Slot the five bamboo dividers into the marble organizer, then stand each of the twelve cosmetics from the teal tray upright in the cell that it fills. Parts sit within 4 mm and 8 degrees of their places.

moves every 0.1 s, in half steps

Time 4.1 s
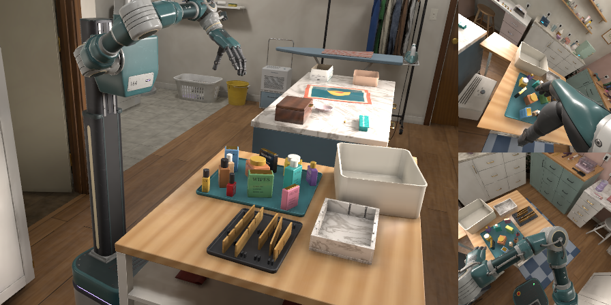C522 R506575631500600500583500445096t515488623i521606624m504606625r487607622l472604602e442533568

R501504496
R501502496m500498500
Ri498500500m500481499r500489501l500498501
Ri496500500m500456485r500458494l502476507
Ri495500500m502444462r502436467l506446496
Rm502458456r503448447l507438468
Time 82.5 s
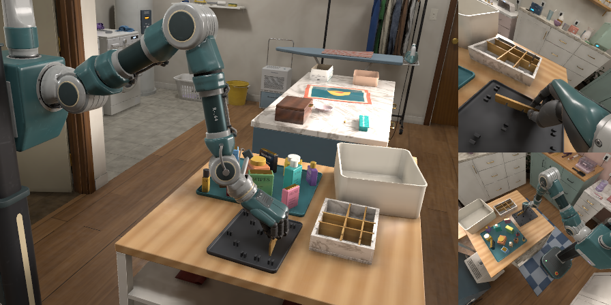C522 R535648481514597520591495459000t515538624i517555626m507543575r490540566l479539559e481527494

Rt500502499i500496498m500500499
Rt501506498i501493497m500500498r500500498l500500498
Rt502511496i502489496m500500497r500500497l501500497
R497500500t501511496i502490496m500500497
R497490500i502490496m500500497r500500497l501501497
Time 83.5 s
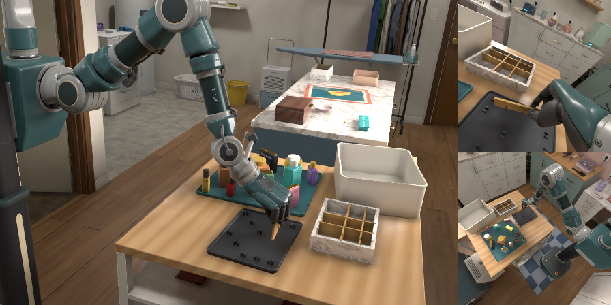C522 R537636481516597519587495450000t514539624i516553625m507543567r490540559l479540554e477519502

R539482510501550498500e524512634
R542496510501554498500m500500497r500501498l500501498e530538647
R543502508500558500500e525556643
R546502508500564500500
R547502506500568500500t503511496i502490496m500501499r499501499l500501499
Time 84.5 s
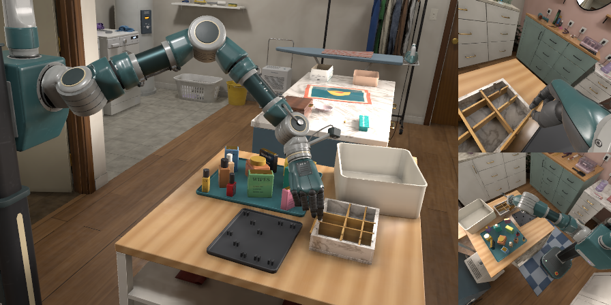C522 R562634483524597494494495400000t506541622i517553625m507545563r490542556l478542551e489541538

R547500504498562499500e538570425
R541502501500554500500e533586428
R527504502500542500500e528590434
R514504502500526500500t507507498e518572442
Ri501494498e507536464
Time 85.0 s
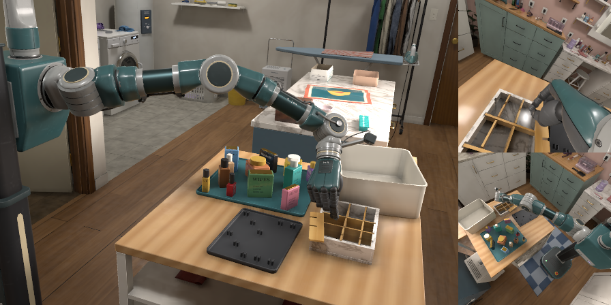C522 R572635483519597483453494412000t509543622i518548623m507545562r490543556l478542551e496560522

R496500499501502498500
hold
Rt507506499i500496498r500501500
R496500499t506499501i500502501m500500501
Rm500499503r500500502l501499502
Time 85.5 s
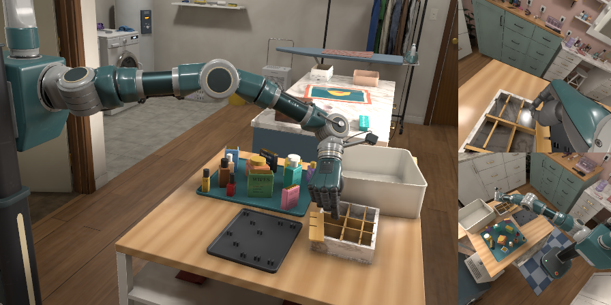C522 R573635483520597483452494413000t509542623i517549624m507545563r490543556l478542551e496561520

Rt506499500
R492490501500494500500t505495500i500506501m500499504r500500503l500500502
R486478504502486501500t504484501i498518502m500499506r500498506l500499503
R481462507502476501500t504476501i498526501m500499508r500499504l501497504e483422486
R477450509502468501500t501479501i498524500m499500506r500498506l501498506e475406483
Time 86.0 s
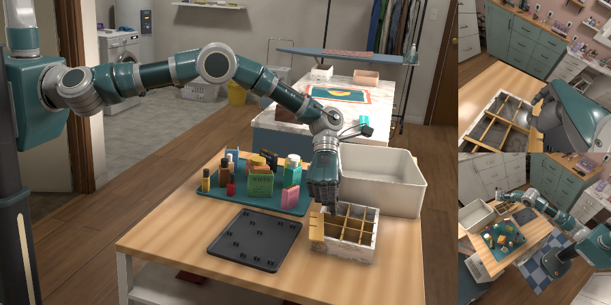C522 R570630485521597486463495407017t514524624i516569626m507543572r490541562l479539556e495551520

R474442512503462503500i499514499m500500503r500498504
R469428515502452504500m500500502r500499503
R464416517502442507500m500500501
R462412517501436508500t501500500l500500501
R459420517499436507500i499499500e430406480
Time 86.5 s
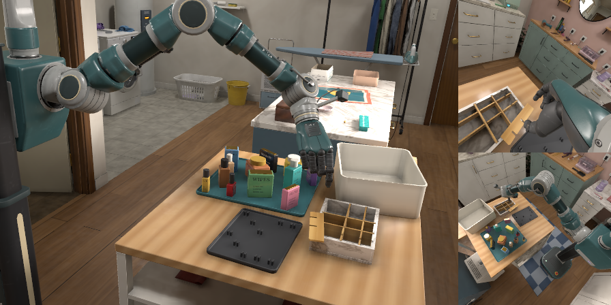C522 R563610490519598499512496401030t514516624i516578625m506543574r490540566l479539559e481521516

R460442519499438507500e435426462
R463462521498438509500e442448429
R465484520498438509500e450470399
R465496520496436507500e455488387
R465502520496436507500e458504383
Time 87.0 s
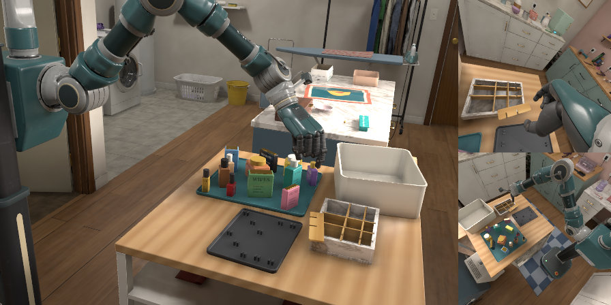C522 R553603496511599505564497423029t515516624i515577625m506543574r490540566l479539560e465509498

R465502523496436507500e461520380
R465502523496438505500e461534380
R464502524496438505500e464536398
R464502524493436505500e466538413
R465502525493438505500e470538427
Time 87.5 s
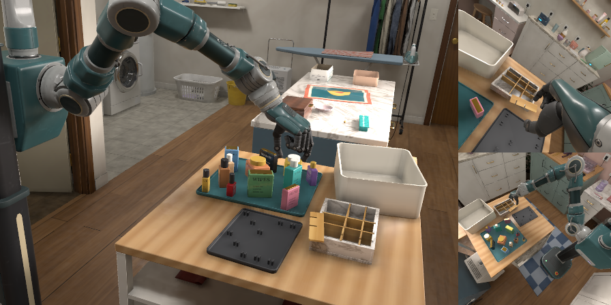C522 R545603502503600505594499466029t515516624i515577625m506543574r490540566l479539560e456515471

R468502522495444503500e476532445
R472502521496452502500
R480502514496468502500
R489502509497484500500
hold
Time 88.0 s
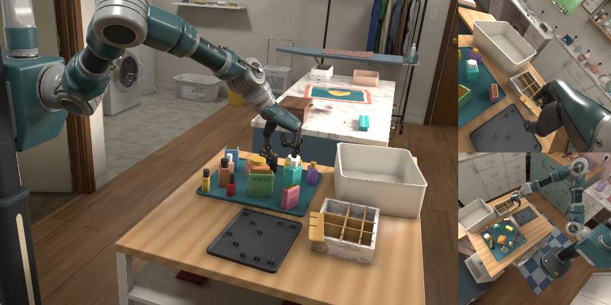C522 R539603506500600502600500502029t515516624i515577625m506543574r490540566l479539560e451520462

R497502503500498500500
hold
hold
hold
B507502495
B518505486
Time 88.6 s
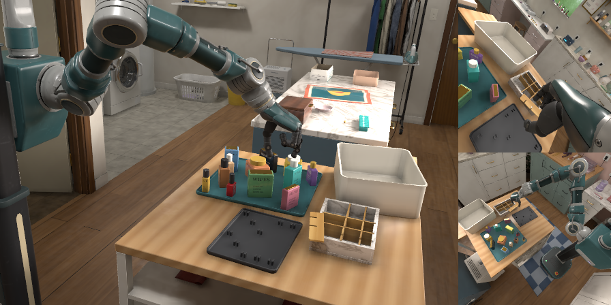C522 R539603506500600502600500502029t515516624i515577625m506543574r490540566l479539560e451520463

B532508475
B543510466
B552512460
B557513456
B559514455
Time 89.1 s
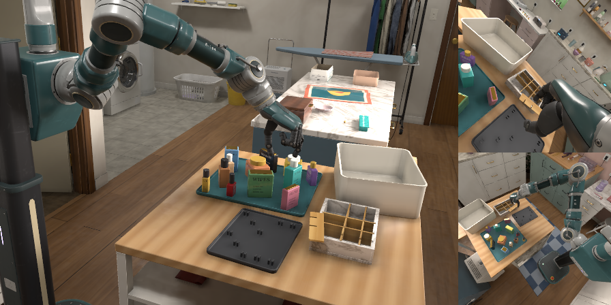C522 R541603508500600502599500490029t515516624i515577625m506543574r490540566l479539560e448520476

B556513456
B551512460
B542509467
B531507475
B518504486
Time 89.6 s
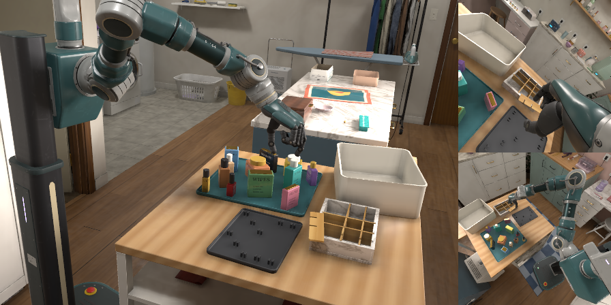C522 R543603511500600501597500476029t515516624i515577625m506543574r490540566l479539560e446520490

hold
hold
hold
hold
hold
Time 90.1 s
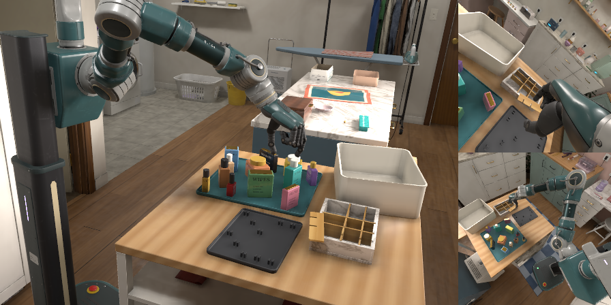C522 R542603510501600502597500475029t515516624i515577625m506543574r490540566l479539560e446520491

hold
hold
hold
hold
Re497520485
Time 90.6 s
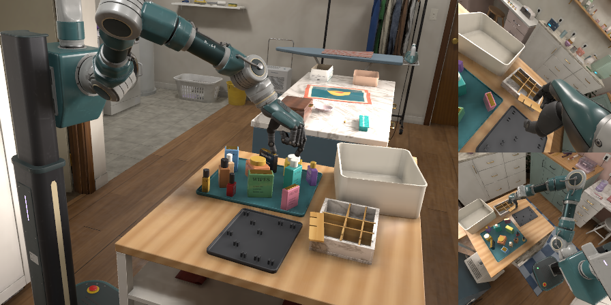C522 R542603510501600502597500476029t515516624i515577625m506543574r490540566l479539560e446520491

Re493544465
Re492558457
R497504500e494562458
Re496564462
Re500568466
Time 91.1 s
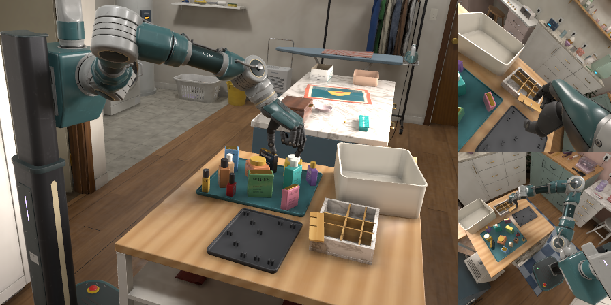C522 R542603510501600502597500476029t515516624i515577625m506543574r490540566l479539560e444534482

Re503568471
Re504568474
R499504502e505568478
R497504503e507566482
Re510562488
